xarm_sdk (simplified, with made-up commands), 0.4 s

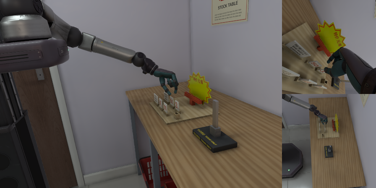R 598 171 860, 10 -48 -87, 99 -4 13, 6, tips 15 32 125, 16 62 125, 6 44 74, -10 40 66, -22 39 59. Camera 277 -696 1141, 17 94 -29, 97 -21 -10
arm.set_servo_cartesian([598.1, 170.7, 859.7, 171.3, 28.1, 83.7])
arm.set_gripper_position(53)
arm.move_thumb(15.1, 31.8, 124.7)
arm.move_index(15.8, 62.2, 125.1)
arm.move_middle(6.4, 43.5, 74.0)
arm.move_ring(-9.8, 40.2, 66.5)
arm.move_little(-21.7, 39.1, 59.2)

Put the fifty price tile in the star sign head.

arm.set_servo_cartesian([598.9, 187.6, 850.7, 174.1, 30.7, 89.3])
arm.set_gripper_position(51)
arm.move_index(15.7, 62.4, 125.6)
arm.move_middle(6.4, 43.4, 73.5)
arm.move_ring(-10.0, 40.1, 65.8)
arm.move_little(-21.0, 38.9, 58.4)
